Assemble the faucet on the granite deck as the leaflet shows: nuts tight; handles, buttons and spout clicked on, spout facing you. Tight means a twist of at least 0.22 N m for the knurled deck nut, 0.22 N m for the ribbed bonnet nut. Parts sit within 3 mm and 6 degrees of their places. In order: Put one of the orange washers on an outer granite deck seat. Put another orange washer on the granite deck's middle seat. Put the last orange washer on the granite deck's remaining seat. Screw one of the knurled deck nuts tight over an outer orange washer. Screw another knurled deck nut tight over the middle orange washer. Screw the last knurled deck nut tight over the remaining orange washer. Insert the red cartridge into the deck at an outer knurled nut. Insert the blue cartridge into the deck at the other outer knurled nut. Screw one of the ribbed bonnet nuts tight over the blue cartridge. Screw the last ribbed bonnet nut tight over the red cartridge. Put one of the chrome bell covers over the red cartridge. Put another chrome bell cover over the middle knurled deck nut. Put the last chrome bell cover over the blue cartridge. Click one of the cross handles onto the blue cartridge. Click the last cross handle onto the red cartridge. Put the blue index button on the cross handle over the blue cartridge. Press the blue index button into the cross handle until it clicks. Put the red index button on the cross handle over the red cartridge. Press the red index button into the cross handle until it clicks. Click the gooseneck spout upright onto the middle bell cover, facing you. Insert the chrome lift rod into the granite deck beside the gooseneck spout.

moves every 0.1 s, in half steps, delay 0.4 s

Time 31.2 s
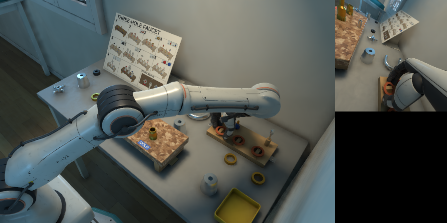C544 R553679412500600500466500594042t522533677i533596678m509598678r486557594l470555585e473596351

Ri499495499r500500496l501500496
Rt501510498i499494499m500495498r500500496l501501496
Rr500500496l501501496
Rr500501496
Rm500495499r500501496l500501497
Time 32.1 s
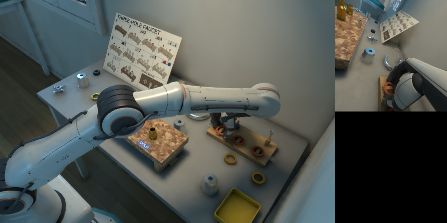C544 R553680412500600500466500594039t521535676i534595678m509597677r486557586l470557578e473596351

R443460508r499502498l500501498
R420454510
R405452512500498500500
R398452512t502510498r500502499
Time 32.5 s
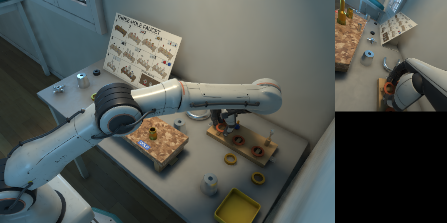C544 R552674412500600500466500594039t521535676i534595678m509597678r486558582l469558574e471593351

R398452512
R395452513
R398456512498498504500
R395456513
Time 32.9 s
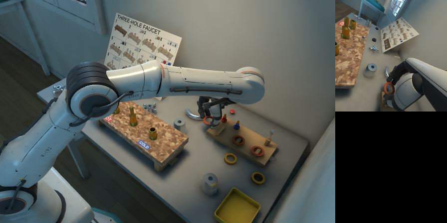C544 R537665414501600500466500594039t521535676i534595678m509597678r486560580l469559573e458577349

R396454512501498503500
R398454512501498503500
R398454512
R398456513498498504500
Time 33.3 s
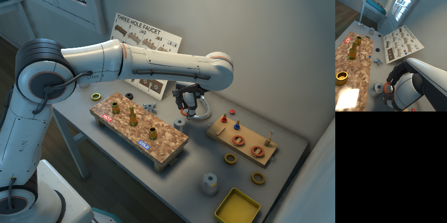C544 R515656417501600500465500594039t522535676i534595678m509597678r486561579l469559572e440563346

R396454512
R398456512499498502500
R395458513501498503500
R395462513501498503500
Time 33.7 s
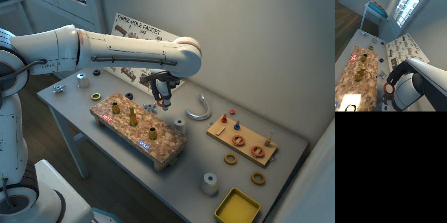C544 R493646419501600500464500593039t522535676i534595678m509597678r486561579l469559572e422555341

R398472512
R405484512
R429506510501498503500
R453528506
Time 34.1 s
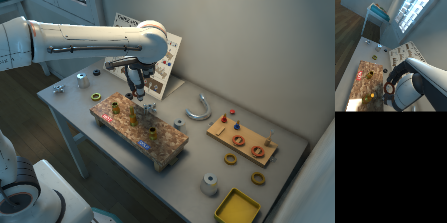C544 R470637422501600500463501593039t522535676i534595678m509597678r486561579l469559572e405552333

R477550502500498504500
R493564501
R500560500
R501542498
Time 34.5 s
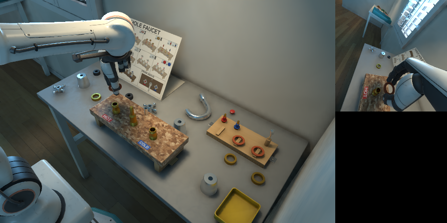C544 R450635425502600500462501593039t522535676i534595678m509597678r486561579l469559572e395551324

R501522498
R501510498
hold
hold
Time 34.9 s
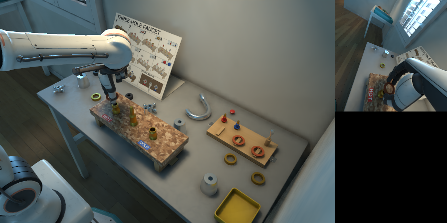C544 R447647425500600499462501592039t522535676i534595678m509597678r486561579l469559572e397551326

hold
hold
hold
R502500501
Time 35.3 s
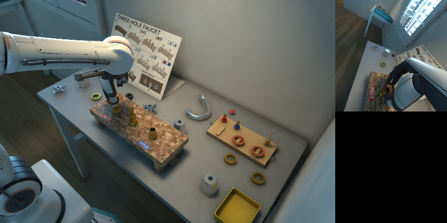C544 R447650425500600500462500592039t522535676i534595678m509597678r486561579l469559572e398551327

Rt500510498
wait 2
R501500498
R501504498
R501508498
R501510498
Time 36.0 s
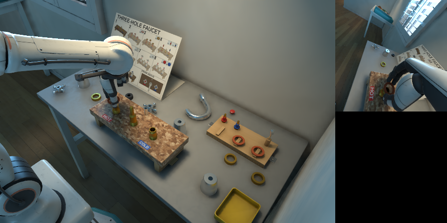C544 R447650425500600500462500592039t522535676i534595678m509597678r486561579l469559572e398551327

R501510498
R501510498
R501510498
R501510498
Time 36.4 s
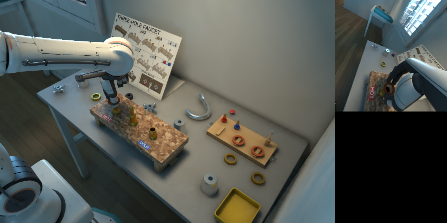C544 R448652425500600500462500592039t522535676i534595678m509597678r486561579l469559572e398551327

R500510500
R500510500
R501512498
R499512497
